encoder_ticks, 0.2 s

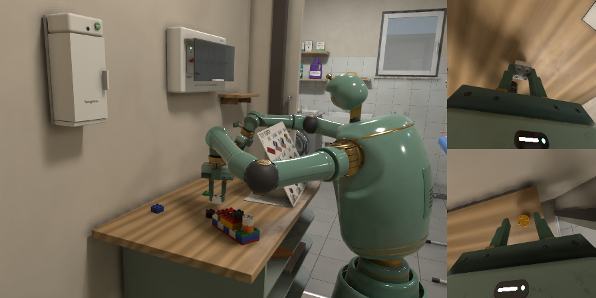R joints 115 20 -94 58 -122 85 10, 762 -161 889, 40 4 -91, 9 -100 -1, 49. L joints 97 70 -69 108 -135 126 -72, 508 379 865, 1 0 -100, -90 -43 -1, 30. Torso joints 156. Base. Camera -151 1340 1276, 54 -82 -20, -83 -56 2
3354,2278,983,2707,663,3019,2156,49,3155,2846,1261,3274,515,3476,1230,30,156,0,0,2048

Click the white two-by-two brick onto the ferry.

3355,2279,983,2708,663,3019,2157,49,3225,2860,1258,3276,493,3572,1246,21,156,0,0,2048
